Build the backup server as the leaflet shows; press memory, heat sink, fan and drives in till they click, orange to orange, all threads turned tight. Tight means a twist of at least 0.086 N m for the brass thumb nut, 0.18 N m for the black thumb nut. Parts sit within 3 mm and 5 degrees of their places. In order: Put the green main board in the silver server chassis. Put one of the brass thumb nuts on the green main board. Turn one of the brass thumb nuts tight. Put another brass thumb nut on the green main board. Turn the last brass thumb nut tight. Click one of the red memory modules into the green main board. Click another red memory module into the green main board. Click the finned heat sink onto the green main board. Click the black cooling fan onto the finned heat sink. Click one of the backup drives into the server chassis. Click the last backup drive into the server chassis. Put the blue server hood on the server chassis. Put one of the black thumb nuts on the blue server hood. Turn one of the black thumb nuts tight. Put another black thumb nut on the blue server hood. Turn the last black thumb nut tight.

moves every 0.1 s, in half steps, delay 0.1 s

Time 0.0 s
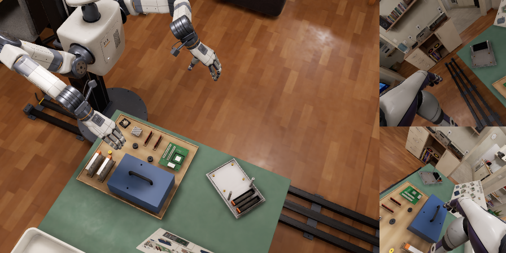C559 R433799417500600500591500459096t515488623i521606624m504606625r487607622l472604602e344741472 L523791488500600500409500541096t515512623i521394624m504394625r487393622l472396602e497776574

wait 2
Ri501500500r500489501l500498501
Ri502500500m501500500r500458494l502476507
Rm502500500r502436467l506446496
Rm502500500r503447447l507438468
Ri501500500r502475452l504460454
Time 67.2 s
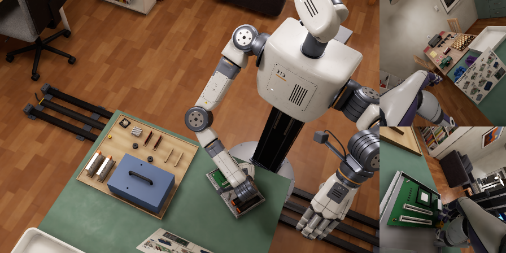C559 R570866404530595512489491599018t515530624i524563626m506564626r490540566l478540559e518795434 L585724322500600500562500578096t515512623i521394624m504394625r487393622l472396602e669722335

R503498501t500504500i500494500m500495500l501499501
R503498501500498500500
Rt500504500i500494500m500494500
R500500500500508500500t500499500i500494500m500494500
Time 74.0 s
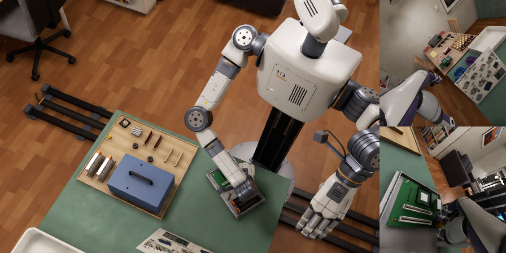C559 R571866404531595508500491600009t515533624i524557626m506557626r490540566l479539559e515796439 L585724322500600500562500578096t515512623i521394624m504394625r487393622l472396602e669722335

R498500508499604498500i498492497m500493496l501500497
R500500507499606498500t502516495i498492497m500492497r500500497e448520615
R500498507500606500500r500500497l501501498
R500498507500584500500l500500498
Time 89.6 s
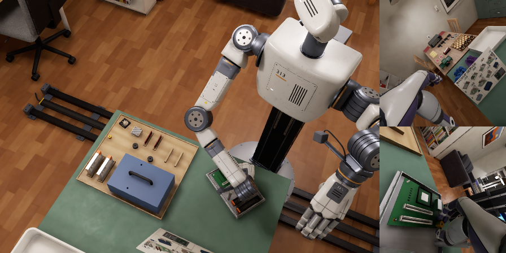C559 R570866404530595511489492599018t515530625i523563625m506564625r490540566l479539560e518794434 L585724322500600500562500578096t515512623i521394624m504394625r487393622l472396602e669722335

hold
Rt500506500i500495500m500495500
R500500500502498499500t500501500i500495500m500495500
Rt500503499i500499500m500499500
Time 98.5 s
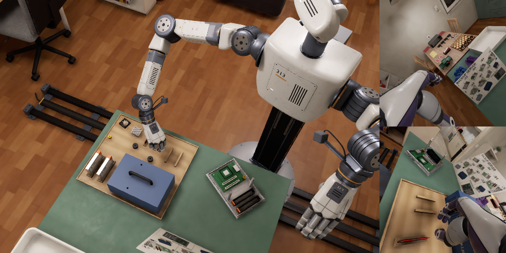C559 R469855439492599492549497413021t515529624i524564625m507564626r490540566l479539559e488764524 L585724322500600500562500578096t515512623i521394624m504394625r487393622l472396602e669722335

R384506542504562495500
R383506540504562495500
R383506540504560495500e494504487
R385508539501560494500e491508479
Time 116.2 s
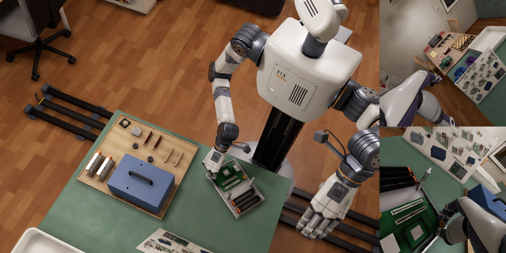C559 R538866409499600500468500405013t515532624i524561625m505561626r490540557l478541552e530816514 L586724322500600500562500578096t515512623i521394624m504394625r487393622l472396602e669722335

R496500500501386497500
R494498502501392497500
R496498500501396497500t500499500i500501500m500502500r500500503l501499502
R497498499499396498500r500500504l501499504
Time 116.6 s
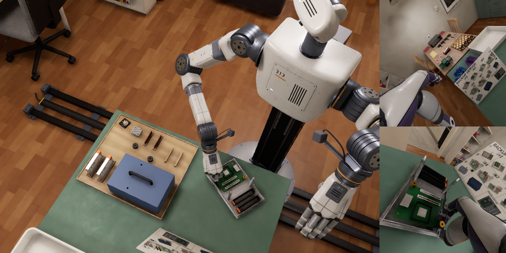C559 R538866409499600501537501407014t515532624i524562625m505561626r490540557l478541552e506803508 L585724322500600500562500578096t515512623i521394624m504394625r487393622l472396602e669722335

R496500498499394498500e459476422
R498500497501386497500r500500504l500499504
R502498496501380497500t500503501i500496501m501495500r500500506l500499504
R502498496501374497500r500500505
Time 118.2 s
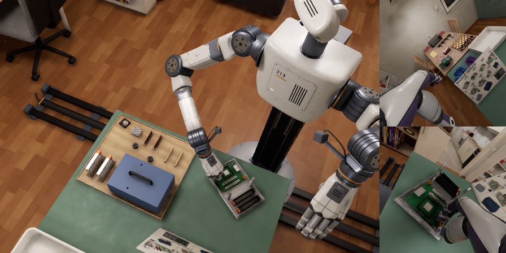C559 R538866409500600501551501414006t515537624i524558626m506557625r490540561l479540555e503801506 L585724322500600500562500578096t515512623i521394624m504394625r487393622l472396602e669722335

R504500500500608500500m500492496l500501498
R504498500500616500500r500501497l500501498
R504498500499622503500
R503498498499622503500
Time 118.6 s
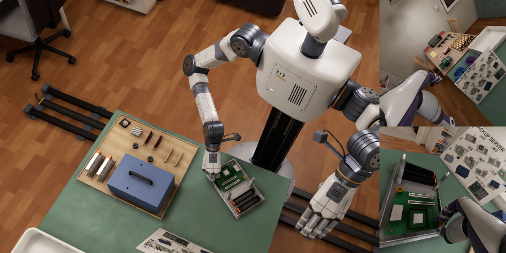C559 R538866409501600500477500403006t515536624i524557626m506557625r490541558l478541552e531816514 L585724322500600500562500578096t515512623i521394624m504394625r487393622l472396602e669722335

R503498501501586502500
R502498499501540502500t502513496i499492497m500493497r499501499l500501499
Rt501505499i499497499m500497499r500501500
R502498499500498500500t500499500i500501500m500501500r500499500l500500501
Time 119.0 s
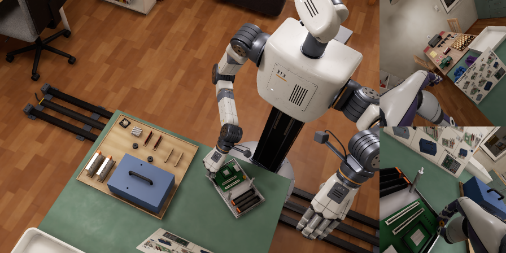C559 R538866409500600500434500425006t515536624i524557626m506557625r490541557l478541552e549822511 L586724322500600500562500578096t515512623i521394624m504394625r487393622l472396602e669722335

R502498499500462500500t500498500i500503500m500503500r500499501l500499501
R500500500500414500500t500496500i500505500m500505500
R500500500500384500500t500496500e318430517
R498500501499378498500
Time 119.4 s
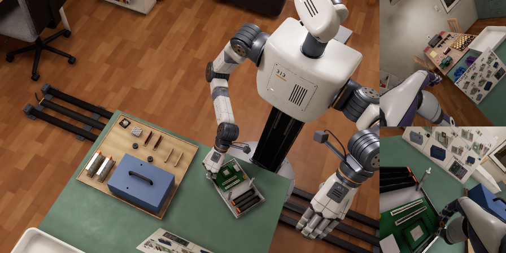C559 R539866409500600500467500405014t514533624i524561626m506562625r490541557l478541552e528815514 L586724322500600500562500578096t515512623i521394624m504394625r487393622l472396602e669722335

R494500502499386498500i500502500m500501500r500500502l501500502
R494500502501396497500l501499504
R496498500501400497500t501500500r500500504
R497498499501400497500r500500503l500500503e434454431
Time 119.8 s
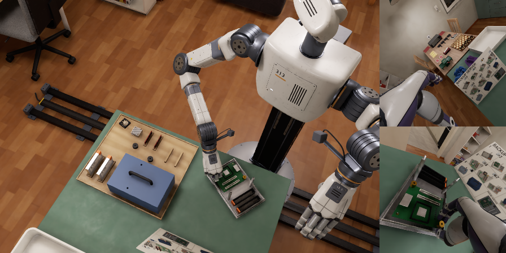C559 R538866409499600501544501410018t514531624i524563626m506563625r490540559l479540555e500798504 L585724322500600500562500578096t515512623i521394624m504394625r487393622l472396602e669722335

R496498498499400498500l500500503
R501500497501392497500t500499500r500500502l500500502
R500500496501382497500r500500502
R502498496501376497500r500500502l500499501
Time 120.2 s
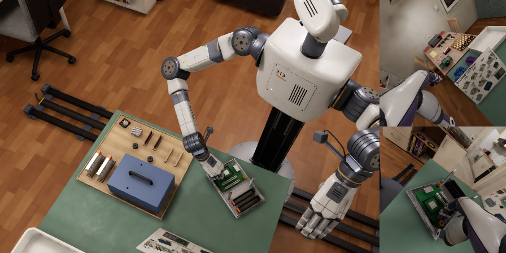C559 R537866409499600500593501464018t515530624i524564626m506563625r490540563l478540558e494795487 L585724322500600500562500578096t515512623i521394624m504394625r487393622l472396602e669722335

R504498495502376499500r500500502
R502498496502408499500r500500502
R501498497502454499500r500500502l501500501
hold
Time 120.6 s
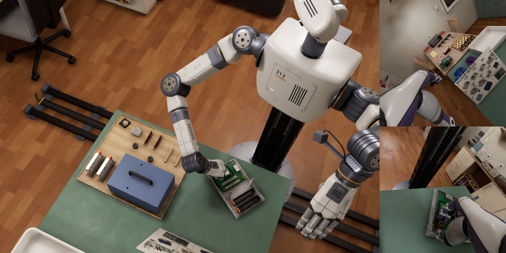C559 R537866408500600500594500534019t515530624i524564626m506563625r490540565l478539559e496795471 L585724321500600500562500578096t515512623i521394624m504394625r487393622l472396602e669722335

hold
hold
R503500501t500505500i500494500m500495500
R503500501501500502500
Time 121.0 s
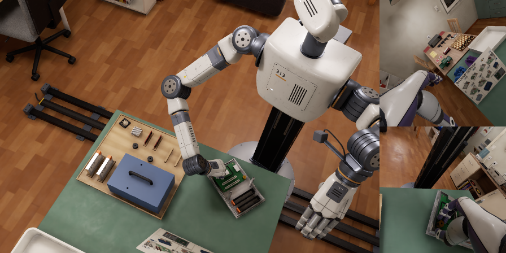C559 R537865408501600500593499536019t515530624i524564626m506563625r490540566l479539559e496795470 L585724322500600500562500578096t515512623i521394624m504394625r487393622l472396602e669722335

Ri500494500m500495500
R500500500498508501500t500504500i500493500m500497500
R501502502498550501500t500502499i499497499m500498499
R499502503500594500500t501509497i499495497m500495497r500500498l500500499
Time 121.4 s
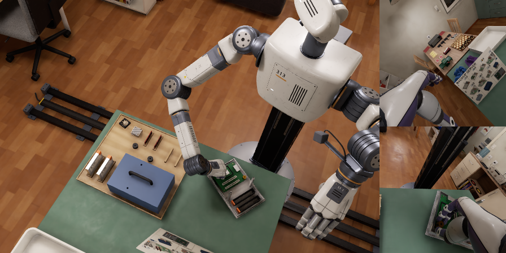C559 R538865408500600500595500531009t515534625i525558627m506558626r490540566l479539559e495795474 L585724322500600500562500578096t515512623i521394624m504394625r487393622l472396602e669722335

R498502504500620500500t502515494i498493496m499494496r500500497l500500497
R499500503498622501500t503517494i498493497m499493497e498496608
R501500502497614499500r500500497
R501498502497604499500t503514495i498492497r500500497l501501498
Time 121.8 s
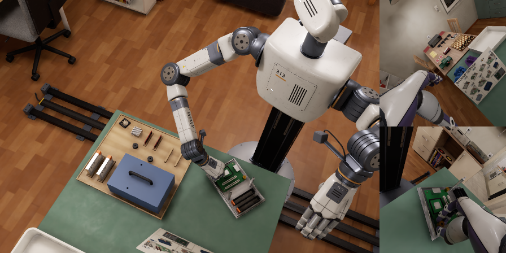C559 R538866409499600501588501452006t514536623i524557625m506558625r490540563l479539557e495795495 L585724322500600500562500578096t515512623i521394624m504394625r487393622l472396602e669722335

R501498502499598498500l501501498
R503500501500598500500r500500497l501501498
R504500500498598501500l500500498e585560562
R504498500498604501500r500501497l500500498
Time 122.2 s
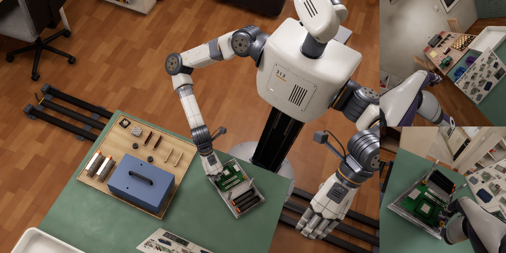C559 R538866409500600501537501407006t514536623i524556625m506557625r490540560l479540555e505802508 L585724322500600500562500578096t515512623i521394624m504394625r487393622l472396602e669722335

R504498500498612501500
R504500500499622503500r500501498l500500498
R503498501499624503500
R503498501501592502500
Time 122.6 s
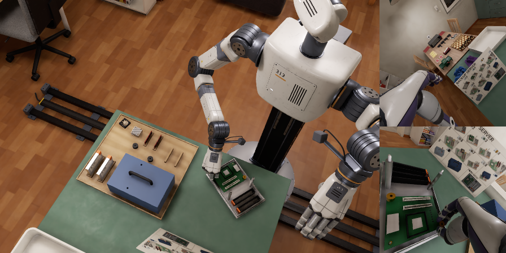C559 R538866409501600500459500409006t514536623i524556625m506558625r490541557l479540552e538819513 L585724322500600500562500578096t515512623i521394624m504394625r487393622l472396602e669722335

R503498501501544502500t504513496i498493498r499501499l500501499
Rt502506498i499497499m500497498
Rt500499500i500501500m500501500r500500501l500500501
R500500500500466500500t500497500i500502500m500503500r501499501l500499501
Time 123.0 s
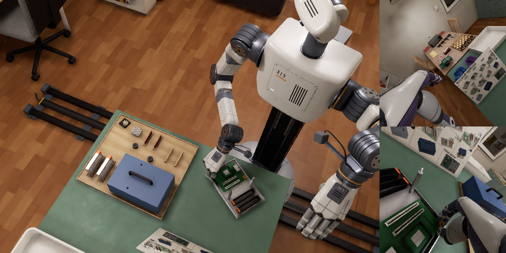C559 R538866409500600500434500425007t514536623i524557625m506558625r490542556l478541551e547822511 L585724322500600500562500578096t515512623i521394624m504394625r487393622l472396602e669722335

R500500500501416502500t500496500i500503500m500504500
R500500500500386500500e326430515
R498500501502380499500
R494500502502384499500i500503500m500501500r500499502l501500502
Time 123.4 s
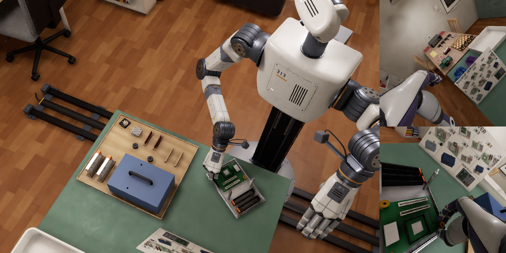C559 R539866409499600500475500403014t514532623i524560625m506562625r491541558l478540552e527815513 L586724322500600500562500578096t515512623i521394624m504394625r487393622l472396602e669722335

R494500502501392497500t501499501m500501500r499499502l501498503
R496498500501400497500r499499506l501499505
R496498500501402497500i500501500m501501500
R496498498501402497500i500501500e456468428
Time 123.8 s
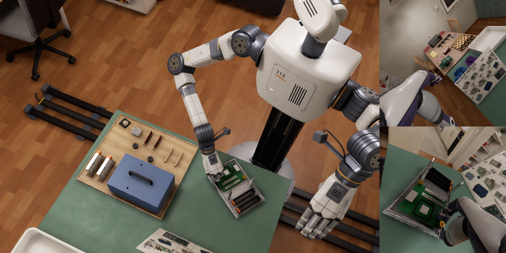C559 R538866409498600501557501418017t515531624i524563625m506563625r490540562l479539556e496795500 L585724322500600500562500578096t515512623i521394624m504394625r487393622l472396602e669722335

R496500498501396497500r500500502l500500502
R501500497501386497500r500500502l500500502
R502498496501376497500t500505500i500495500m500495500
R504498495502372499500
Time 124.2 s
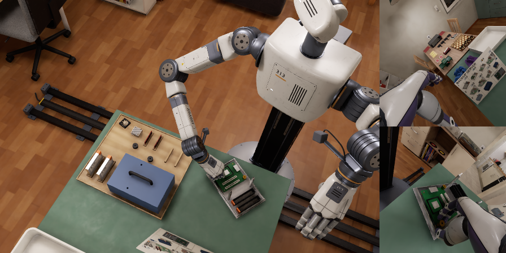C559 R537866409499600500598501480018t515531624i524563625m507564625r490540565l479539559e493794482 L585724322500600500562500578096t515512623i521394624m504394625r487393622l472396602e669722335

R502498496502400499500t500505500i500495500m500495500r500501501
R501498497502446499500t500505500i500495500m500495500
R500500500502510499500t500501500i500499500m500499500
R499500503500572500500t500507497i499496498m499497498r500500499
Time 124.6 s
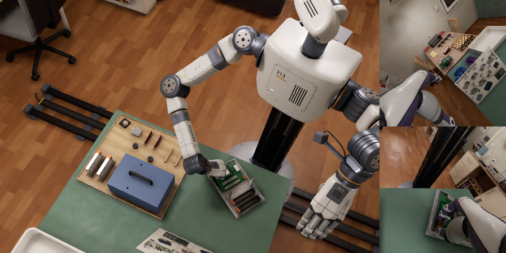C559 R538866408500600500594500535009t515534625i524559626m507558626r490540566l479539559e495794471 L585724321500600500562500578096t515512623i521394624m504394625r487393622l472396602e669722335

R499502503500610500500t501513495i498493497m499496497r500500497l500500497e489500600
R499500503500624500500t502514495m499495497l501500497
R501498502500618500500t503514496m500494498r500500497e508502604
R503498501497608499500t503515495i498492497m500494497r500500497l501501498e527518597
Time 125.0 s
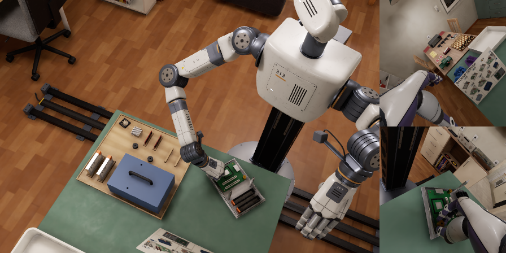C559 R537866409499600501592501461006t514537624i524558625m506558625r490540563l479539557e494794492 L585724322500600500562500578096t515512623i521394624m504394625r487393622l472396602e669722335

R503498501497600499500m500493497l501500498
R503498501498598501500r500500497l500500498e552536573
R504498500498598501500t503515494r500500497l500500498
R506498498498600501500
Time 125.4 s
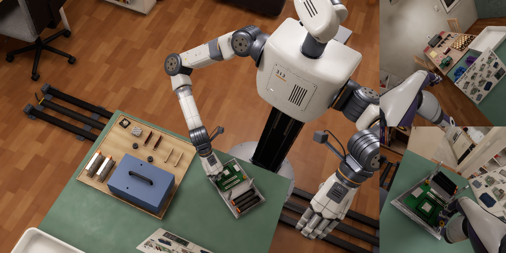C559 R538866409500600501544501410006t514537624i524558625m506557625r490540560l479539555e504801507 L585724322500600500562500578096t515512623i521394624m504394625r487393622l472396602e669722335

R506498498498608501500r500501497l500501498
R503498498498618501500
R503498498498624501500
R503498498499610503500r499501499l500501499
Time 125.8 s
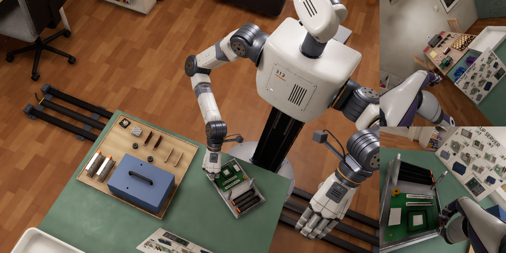C559 R538866409501600500468500405006t514536624i523557625m506557625r490541557l479540552e534817514 L585724322500600500562500578096t515512623i521394624m504394625r487393622l472396602e669722335

R502498499501566502500
R502498499501524502500t503510497i499495498m500496498r500501499
Rt501502500i500499500m500499500r501500500l500499500
R502498499501488502500t500498500i500502500m500501500l500499501
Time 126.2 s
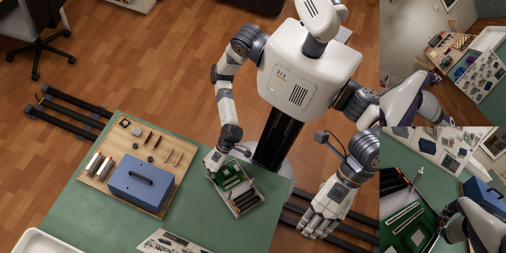C559 R538866409500600500434500425007t514536624i523558625m506558625r490542557l478541552e547822511 L585724322500600500562500578096t515512623i521394624m504394625r487393622l472396602e669722335

R502498499500442500500t500497500i500504500m500504500
R502500499500400500500t500497500
R498500501500382500500
R497500502502380499500m500501500
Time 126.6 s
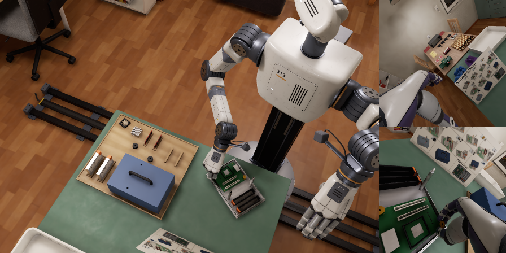C559 R539866409499600500476500403014t514533624i524561625m506562625r491542557l478540552e523813513 L586724322500600500562500578096t515512623i521394624m504394625r487393622l472396602e669722335

R494500502501390497500t500499500r500499502l501500501
R494498499501398497500t501499500i500501500m500501500r499499504l501499502
R496498500501400497500t501498500l501499504
R496498498501400497500
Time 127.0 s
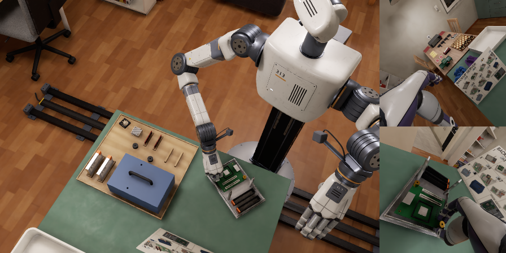C559 R538866409499600500550501414016t514532624i524562625m506563625r490540560l479540554e498797502 L585724322500600500562500578096t515512623i521394624m504394625r487393622l472396602e669722335

R496500498501398497500i500501500m500501500r500500502l500500503
R498500497501388497500r500500502l500500503
R501500497501378497500r500500502l500500502
R504498495502372499500r500500502l500500502
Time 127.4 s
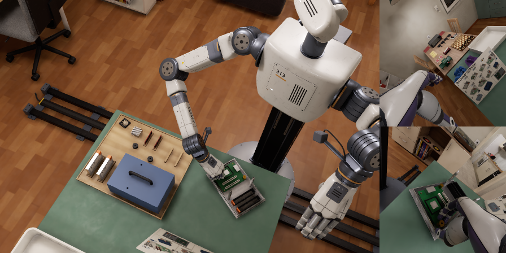C559 R537866409499600500592501461018t515530624i524563625m506563625r490540562l479539557e493793490 L585724322500600500562500578096t515512623i521394624m504394625r487393622l472396602e669722335

R502498496502384499500r500500502
R502498496502426499500r500500502
Rr500500502
hold
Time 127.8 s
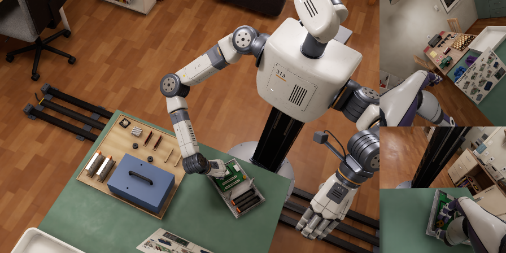C559 R538866408500600499594500535018t515530624i524563625m506564625r490540565l478539559e495793470 L585724321500600500562500578096t515512623i521394624m504394625r487393622l472396602e669722335

hold
R500500500
R500500500500498500500t500504500i500496500m500496500
R501500502
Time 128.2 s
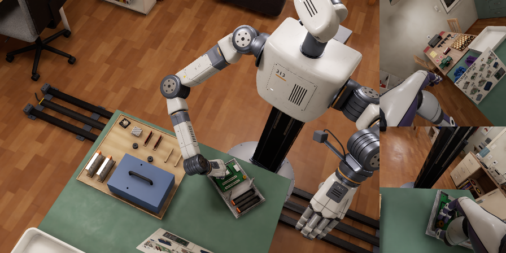C559 R538866408500600500593500536018t515530624i524563625m506564625r490540566l478539559e495793470 L585724322500600500562500578096t515512623i521394624m504394625r487393622l472396602e669722335

Ri500496500m501496500
R499500503503508501500t500504500i500496500m501496500
R499500503501550502500t500499500i500496500m500496500
R499500503500596500500i500495500m500501500
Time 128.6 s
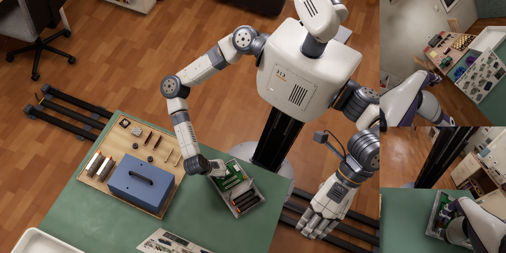C559 R538866409500600501595500531010t514534624i524559625m507559625r490540566l478539559e494794473 L585724322500600500562500578096t515512623i521394624m504394625r487393622l472396602e669722335

R498500504498620501500t501504499i500499499m500499499
R498500504498624501500t502513497i499498499m500496498r500500498l500500498
R500500500497616499500t502518494i498494497m499491496r500500497l501500497e514506603
R500500500497606499500t502517494i498492497m499489495e533522591
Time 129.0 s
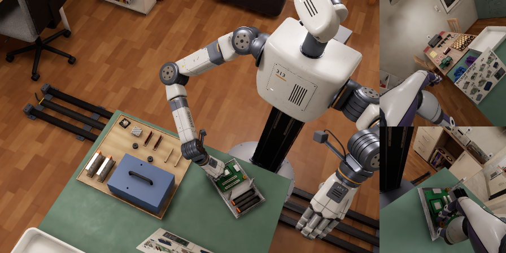C559 R538866409499600501592502461009t515535624i524557625m507560626r490540566l478539559e494794490 L585724322500600500562500578096t515512623i521394624m504394625r487393622l472396602e669722335

R502500499498602501500i498491497m499488495r500500497l501501497
R502498499498602501500r500500497e568546573
R502498499498602501500t500515494l500500498
R502500499498606501500i499493497r500500497l500500498
